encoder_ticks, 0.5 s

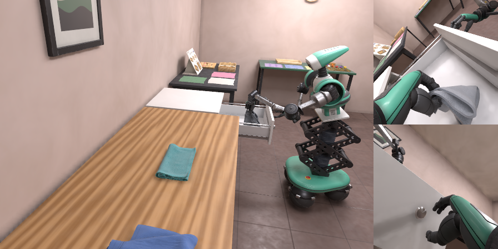R joints 32 64 -92 113 -93 -94 132, 402 -229 673, 95 1 -32, 32 -2 95, 51, tips 15 14 125, 24 79 125, 6 80 125, -10 40 66, -21 39 59. L joints 74 19 -49 72 77 -78 -55, 613 21 737, 7 2 -100, 1 100 2, 8, tips 14 -32 124, 24 -55 125, 6 -55 124, -11 -43 56, -22 -42 51. Torso joints 121. Base. Camera 713 2281 1540, 18 -90 -39, -98 -21 3
2410,2776,1006,3329,989,978,3553,51,15,14,125,24,79,125,6,80,125,-10,40,66,-21,39,59,2887,2265,1487,2864,2927,1156,1422,8,14,-32,124,24,-55,125,6,-55,124,-11,-43,56,-22,-42,51,121,0,0,2048

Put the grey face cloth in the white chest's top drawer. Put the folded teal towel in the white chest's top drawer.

2410,2776,1006,3329,988,978,3553,51,15,14,125,24,79,125,6,80,125,-10,40,66,-20,39,59,2899,2200,1444,2809,2874,1176,1442,0,17,-54,117,22,-47,122,6,-47,121,-11,-43,56,-22,-42,51,121,0,0,2048
